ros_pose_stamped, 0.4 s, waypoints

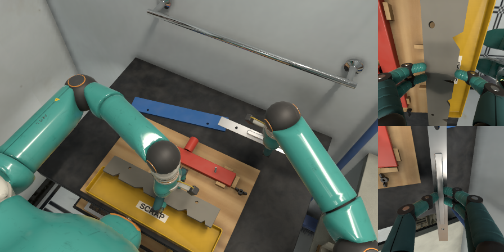R 581 -215 146, 34 1 -94, 94 1 34, 6, tips 0 -12 145, 12 11 146, -12 11 146. L 323 -28 85, 1 1 -100, -100 -1 -1, 50, tips 0 34 135, 12 -33 134, -12 -33 134. Base. Camera 81 -226 916, 47 26 -84, 48 -87 0
right_pose: {position: {x: 0.5806, y: -0.2153, z: 0.1459}, orientation: {x: 0.692, y: 0.702, z: 0.122, w: 0.119}}
right_gripper: {position: 0.0061}
right_thumb: {thumb_x: 0.0000, thumb_y: -0.0123, thumb_z: 0.1450}
right_index: {index_x: 0.0115, index_y: 0.0110, index_z: 0.1463}
right_middle: {middle_x: -0.0115, middle_y: 0.0108, middle_z: 0.1460}
left_pose: {position: {x: 0.3234, y: -0.0281, z: 0.0847}, orientation: {x: -0.709, y: 0.705, z: -0.002, w: 0.006}}
left_gripper: {position: 0.0495}
left_thumb: {thumb_x: 0.0000, thumb_y: 0.0335, thumb_z: 0.1349}
left_index: {index_x: 0.0115, index_y: -0.0332, index_z: 0.1338}
left_middle: {middle_x: -0.0115, middle_y: -0.0330, middle_z: 0.1344}
base: {forward: 0.0000, left: 0.0000, turn_left: 0.000}

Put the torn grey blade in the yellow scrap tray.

right_pose: {position: {x: 0.5802, y: -0.2152, z: 0.1467}, orientation: {x: 0.692, y: 0.702, z: 0.122, w: 0.120}}
right_gripper: {position: 0.0000}
right_thumb: {thumb_x: 0.0000, thumb_y: 0.0080, thumb_z: 0.1344}
right_index: {index_x: 0.0115, index_y: -0.0059, index_z: 0.1389}
right_middle: {middle_x: -0.0115, middle_y: -0.0049, middle_z: 0.1382}
left_pose: {position: {x: 0.3195, y: -0.0280, z: 0.0840}, orientation: {x: -0.710, y: 0.705, z: 0.001, w: 0.003}}
left_gripper: {position: 0.0349}
left_thumb: {thumb_x: 0.0000, thumb_y: 0.0206, thumb_z: 0.1311}
left_index: {index_x: 0.0115, index_y: -0.0221, index_z: 0.1307}
left_middle: {middle_x: -0.0115, middle_y: -0.0220, middle_z: 0.1310}
